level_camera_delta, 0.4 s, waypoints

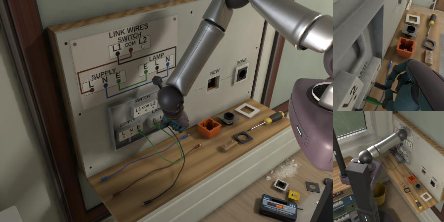R 0 685 872, -45 87 21, 77 26 59, 0, tips 16 39 106, 21 52 109, 7 44 68, -10 41 60, -22 41 54. Base. Camera 802, 0 57 82, 100 0 0

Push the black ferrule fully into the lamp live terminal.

R490497514500500500501t502510495i500489493m500500499r500500500l500500500 B500500500
